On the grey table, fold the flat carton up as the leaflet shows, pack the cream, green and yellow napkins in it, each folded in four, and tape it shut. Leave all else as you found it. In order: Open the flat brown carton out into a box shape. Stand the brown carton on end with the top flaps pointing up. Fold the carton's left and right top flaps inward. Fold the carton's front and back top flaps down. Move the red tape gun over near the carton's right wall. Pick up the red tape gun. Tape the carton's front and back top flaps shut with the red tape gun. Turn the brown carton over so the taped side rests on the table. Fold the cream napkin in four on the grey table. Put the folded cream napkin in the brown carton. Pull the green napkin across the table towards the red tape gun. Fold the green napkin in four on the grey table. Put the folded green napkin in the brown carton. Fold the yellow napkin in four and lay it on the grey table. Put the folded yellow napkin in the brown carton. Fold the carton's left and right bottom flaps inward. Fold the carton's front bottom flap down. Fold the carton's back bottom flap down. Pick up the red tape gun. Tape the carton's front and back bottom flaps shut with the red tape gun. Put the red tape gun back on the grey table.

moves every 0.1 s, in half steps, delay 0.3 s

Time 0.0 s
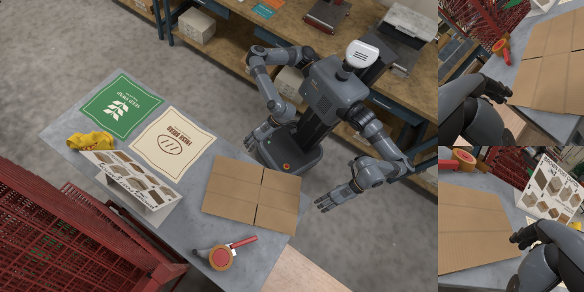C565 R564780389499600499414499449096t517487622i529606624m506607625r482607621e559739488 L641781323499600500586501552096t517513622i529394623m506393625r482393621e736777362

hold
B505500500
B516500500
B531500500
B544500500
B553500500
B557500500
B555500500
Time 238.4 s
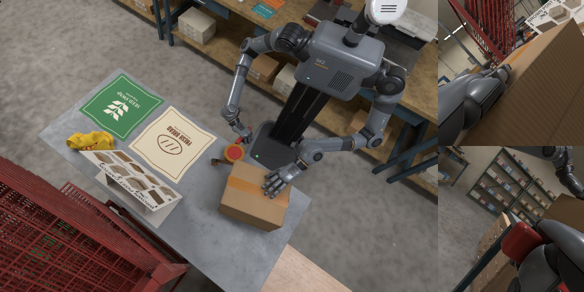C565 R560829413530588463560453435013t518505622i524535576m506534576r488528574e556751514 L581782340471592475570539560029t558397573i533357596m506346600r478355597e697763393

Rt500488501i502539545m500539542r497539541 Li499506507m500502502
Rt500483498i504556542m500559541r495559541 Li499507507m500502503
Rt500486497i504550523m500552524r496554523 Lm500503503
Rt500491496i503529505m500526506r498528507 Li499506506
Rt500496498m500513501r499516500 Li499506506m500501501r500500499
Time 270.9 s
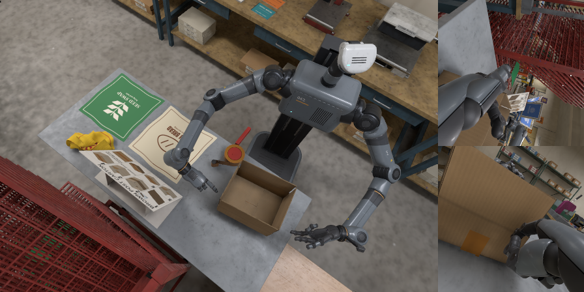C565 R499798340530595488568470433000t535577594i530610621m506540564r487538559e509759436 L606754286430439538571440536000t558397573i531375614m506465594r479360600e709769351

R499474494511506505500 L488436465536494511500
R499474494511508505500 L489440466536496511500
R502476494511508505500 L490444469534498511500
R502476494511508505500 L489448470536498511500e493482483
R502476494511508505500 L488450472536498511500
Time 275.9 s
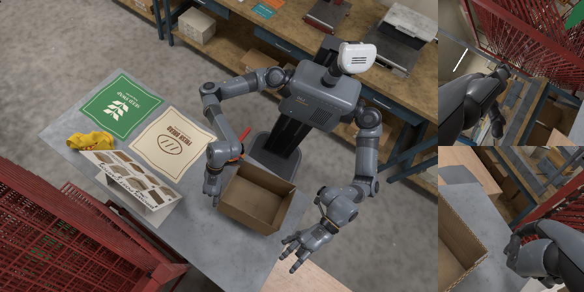C565 R509757324502599512477512404000t535577594i530610621m506540564r487538559e503736427 L584739265485587453580538546000t558397573i531375613m506465594r479360600e673760332

R512494494494512501500 L517524521528476498500
R511494495494512501500 L520524524527474497500
R509494494493512503500 L520522524525472495500
R511496495493510503500 L522522525525472495500
R511496495494510501500 L522522525524472497500
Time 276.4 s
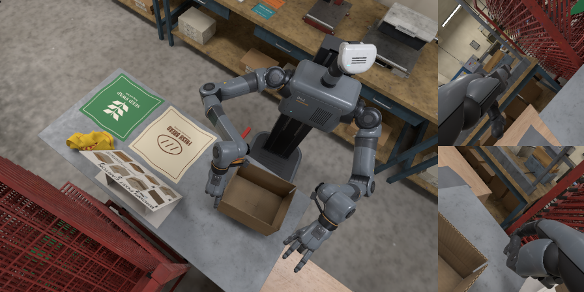C565 R512755322501600507466507406000t535577594i530610621m506540564r487538559e504736426 L588747272493597476567522571000t558397573i531374613m506465594r479360600e670762333

R508496496494510501500 L521520522519476496500
R508496496494508501500 L519514518518482495500
R505496496497506501500 L515510513514486497500
R504498498498504499500 L510508510508490498500
L505504506504494498500
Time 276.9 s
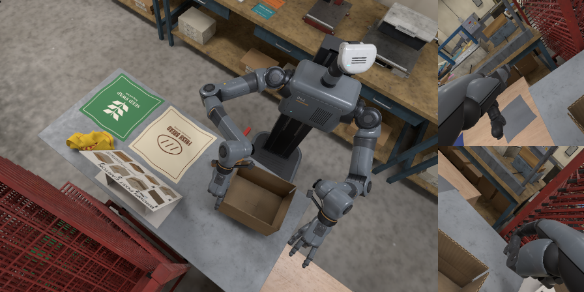C565 R515754320500600501458501409000t535577594i530610621m506540564r487538559e504737425 L594752278499600496549504587000t558397573i531374613m506465594r479360600e668764334

hold
L500500500
hold
hold
hold
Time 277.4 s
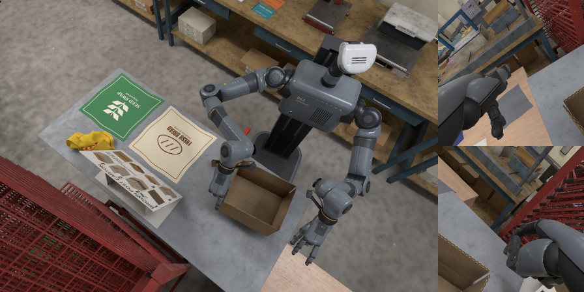C565 R515754320501600500456500410000t535577594i530610621m506540564r487538559e504737425 L596754280500600500544500590000t558397573i531374613m506465594r479360600e667764335

hold
R502500501 L502498501
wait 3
Le520486492
Le545466480
Le557450474
Le558444476
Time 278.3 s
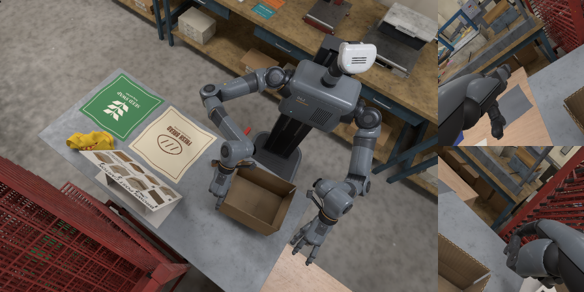C565 R515754320501600500456500410000t535577594i530610621m506540564r487538559e504737425 L596753280500600500544500590000t558397573i531374613m506465594r479360600e669763334

R501498498 L500500500502500501500e555438480
L500500500e549434482
Le543432486
Le538430490
Le532442496
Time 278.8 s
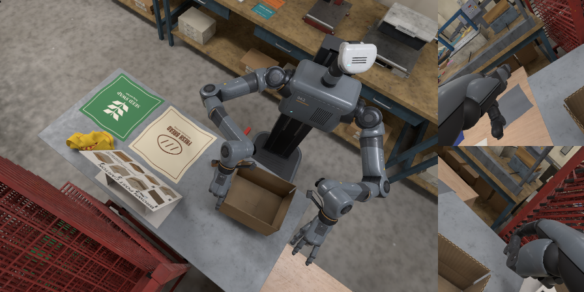C565 R515754320501600500456500410000t535577594i530610621m506540564r487538559e504737425 L596753280501600500544500590000t558397573i531374613m506465594r479360600e684747328

L502500501
hold
hold
hold
Lt505503502i500500499m500500501
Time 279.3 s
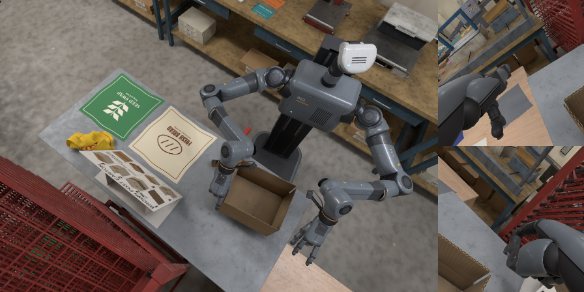C565 R515754320501600500456500410000t535577594i530610621m506540564r487538559e504737425 L596754280500600500544500590000t558397573i531374613m506465594r479360600e690736327

Lt520520513i499505504m500492511r500503502
Lt521549531i499513507m500473524r501510509
Lt497576544i498516508m500448528r502520515
Lt454590539i498514507m500437519r502524516
Lt441572520
Lt455542503m500477499r501511506
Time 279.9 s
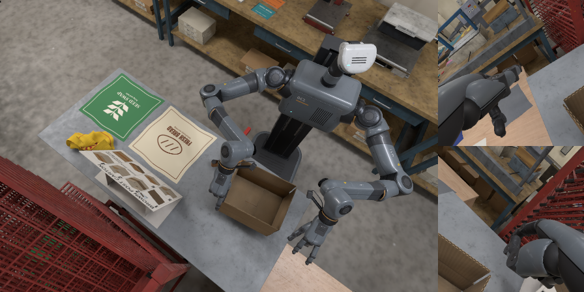C565 R515754320501600500456500410000t535577594i530610621m506540564r487538559e504737425 L596753280500600500544500590000t579427594i530383618m506449612r479367605e690736327

Lt479518496r501508504
Lt492507498
Rt500498503m500500501
Rt499485515i500499501m500498511r500498505
Rt493453530i500497502m500511540r501499527
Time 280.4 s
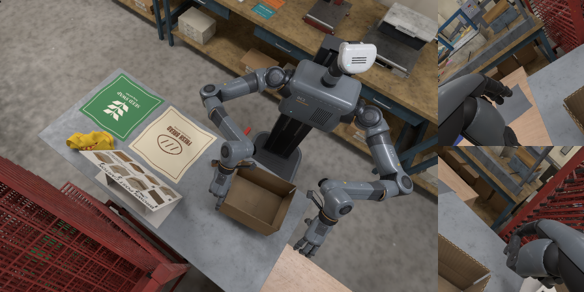C565 R515754320501600500456500410000t535577594i530610621m506540564r487538559e504737425 L596754280500600500544500590096t520510623i529394623m506394625r482390620e690736327

Rt486427527i499495503m500542556r499521555
Rt485429513i500497502m500565545r496557555
Rt488452499m500556520r494569533
Rt493476495r496544509
Rm500511499r498518499
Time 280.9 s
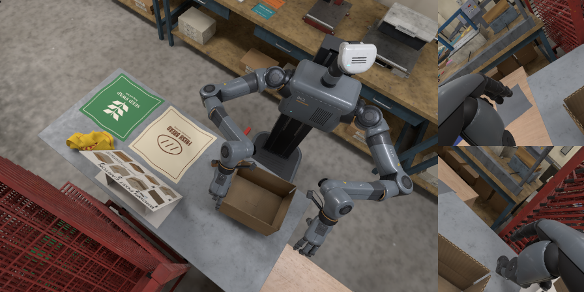C565 R515754320501600500456500410045t526523627i529607623m506561615r487543602e504737425 L596753280500600500544500590096t517513622i529394623m506393625r482393621e690736327

Rr499509498
B500500499
Rm500501500 B500500495
B500500489
B500500481
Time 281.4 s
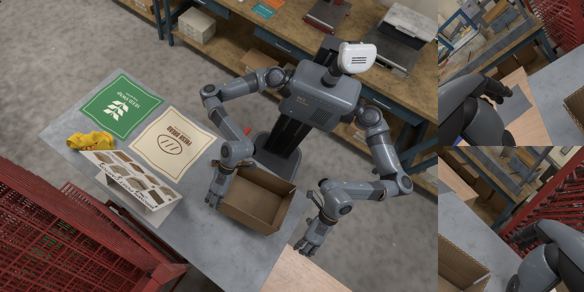C565 R515754320501600500456500410096t517487622i529607623m506606624r482604622e504737425 L596753280500600500544500590096t517513622i529394623m506393625r482393621e690736327

B500500475
R498500503 B500500470
R498500503 L497498501 B500500465
B500500459
L499500502 B500500454
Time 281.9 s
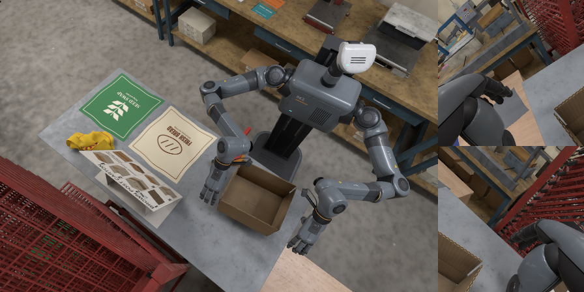C565 R508754327501600500451500413096t517487622i529607623m506607624r482607621e503737434 L587754282500600500550500587096t517513622i529394623m506393625r482393621e682736323

R499500502 B500500450
R498500503 B500500445
R499498502499502502500 B500500440
R499498502 L499498502 B500500436
R501500503500500500500 B500500432
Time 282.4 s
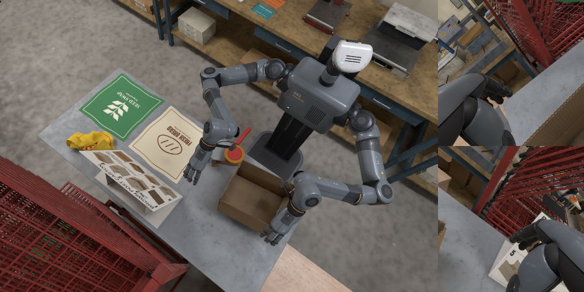C565 R491754349501600500437501422096t517487622i529607623m506607624r482607621e504737457 L561754292500600500563500577096t517513622i529394623m506393625r482393621e660736316

L499500502 B500500428
B500500425
B500500422
B500500420
B500500417
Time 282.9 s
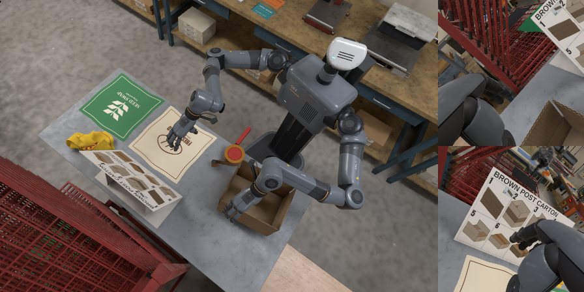C565 R473754388500600500419500441096t517487622i529607623m506607624r482607621e513737490 L526754315500600500581500559096t517513622i529394623m506393625r482393621e627736313

B500500415
B500500414
B500500413
B500500413
L502498501 B500500413
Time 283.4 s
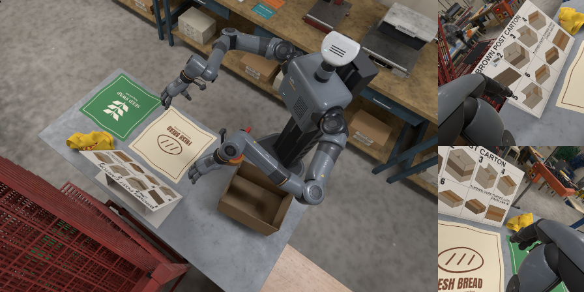C565 R464754438500600500405500468096t517487622i529607623m506607624r482607621e534737524 L492754353500600500595500532096t517513622i529394623m506393625r482393621e588736321

B500500413
B500500414
B500500415
B500500417
B500500419
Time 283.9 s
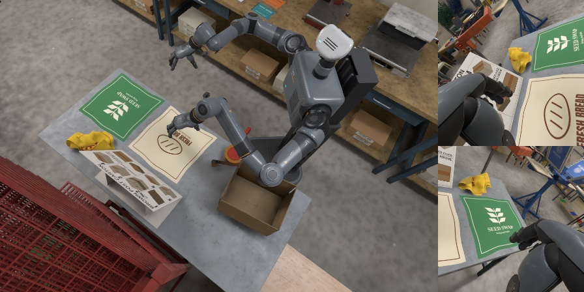C565 R472754492500600500400500500096t517487622i529607623m506607624r482607621e565737551 L472753402500600500600500500096t517513622i529394623m506393625r482393621e552736341

B500500422
B500500425
B500500429
B500500432
L499500497 B500500436
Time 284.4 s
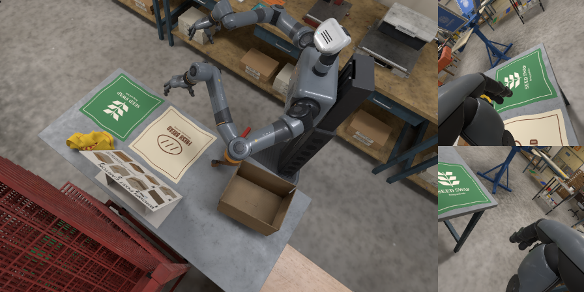C565 R495754538500600500405500530096t517487622i529607623m506607624r482607621e601737565 L468753452500600500595500470096t517513622i529394623m506393625r482393621e526736369

B500500440
B500500445
B500500449
R498498499 B500500455
B500500460
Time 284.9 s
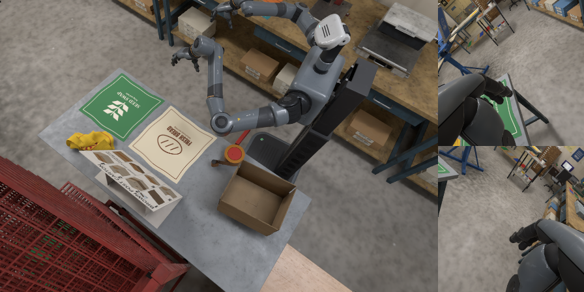C565 R523754568500600500415500552096t517487622i529607623m506607624r482607621e631737569 L475753491500600500585500448096t517513622i529394623m506393625r482393621e513736396

R499500497 L499500497 B500500466
R499500497 B500500471
R498500499 B500500477
B500500482
R497500498 L498500496 B500500489
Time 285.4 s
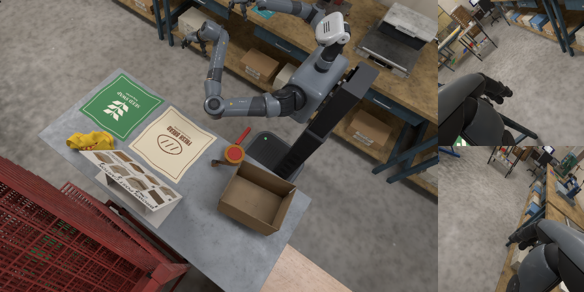C565 R544754583500600500424500565096t517487622i529607623m506607624r482607621e650737568 L485754515500600500576500435096t517513622i529394623m506393625r482393621e507736413

B500500495
B503499499
B509500500
L499500502 B517500501
B526500501
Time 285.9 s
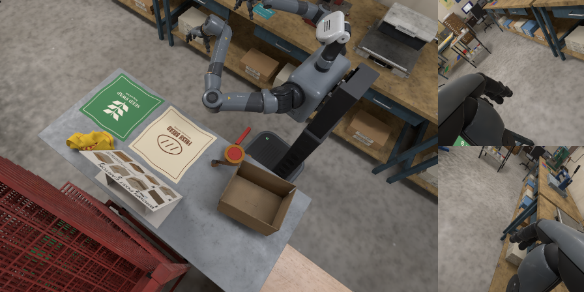C565 R550754587500600500427500568096t517487622i529607623m506607624r482607621e654737567 L489754521500600500573500432096t517513622i529394623m506393625r482393621e506736418

B534500501
B541500502
B547500502
B553500502
B558500501
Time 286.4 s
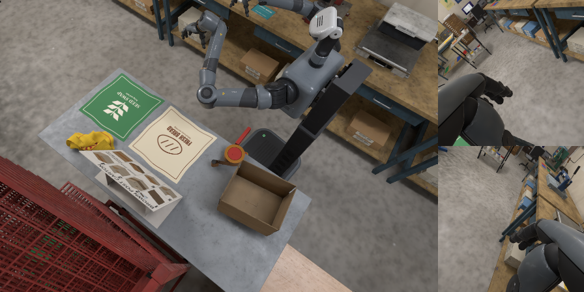C565 R541753596500600500427500568096t517487622i529607623m506607624r482607621e643737578 L479753530500600500573500432096t517513622i529394623m506393625r482393621e495736428

B562500501
B565500501
B567500502
B567500502
B567500501
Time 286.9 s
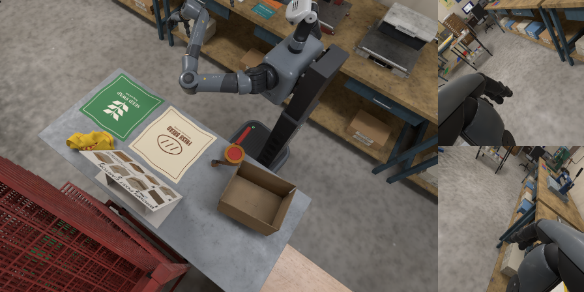C565 R518754616500600500427500568096t517487622i529607623m506607624r482607621e619737600 L456753550500600500573500432096t517513622i529394623m506393625r482393621e472736449

B565500501
B563500501
B560500501
B555500501
B549500501
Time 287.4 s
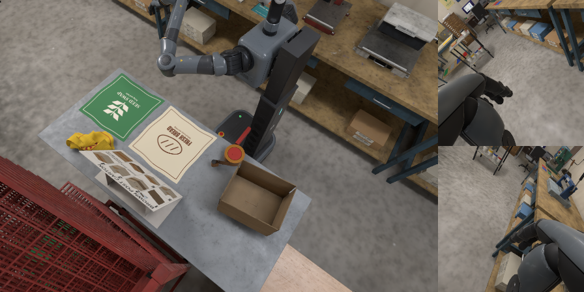C565 R490754641500600500427500568096t517487622i529607623m506607624r482607621e592737624 L429754574500600500574500432096t517513622i529394623m506393625r482393621e446736473

B543500501
B536500501
B529500501
B521500500
B513500500
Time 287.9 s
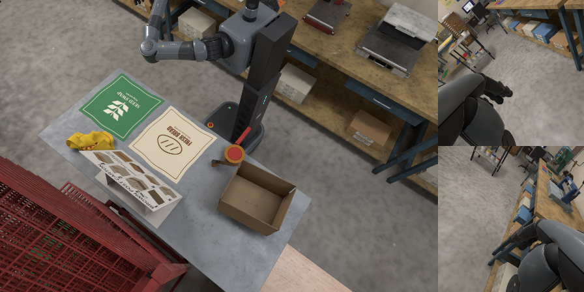C565 R469754659500600500426500568096t517487622i529607623m506607624r482607621e573737641 L409754592500600500574500433096t517513622i529394623m506393625r482393621e427736490

hold
B501500503
B499500509
B500500517
B500500524
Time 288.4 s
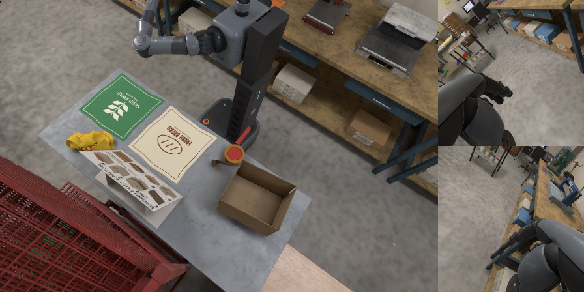C565 R463754664500600500426500567096t517487622i529607623m506607624r482607621e567737646 L403754597500600500574500433096t517513622i529394623m506393625r482393621e422736494

R496500499 B500500530
L498500496 B500500536
R501498496 B500500541
B500500547
B500500552
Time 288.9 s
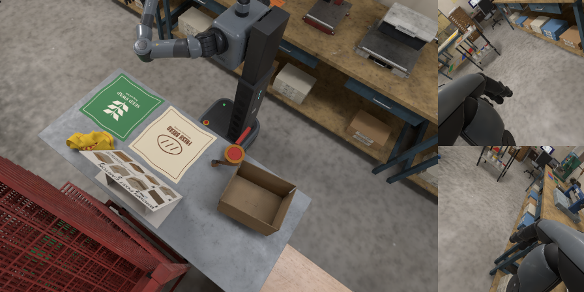C565 R452754657500600500421500561096t517487622i529607623m506607624r482607621e555737647 L397754585500600500579500439096t517513622i529394623m506393625r482393621e425736482

R498500499500498500500 B500500557
B500500561
L499500497 B500500566
B500500571
B500500575
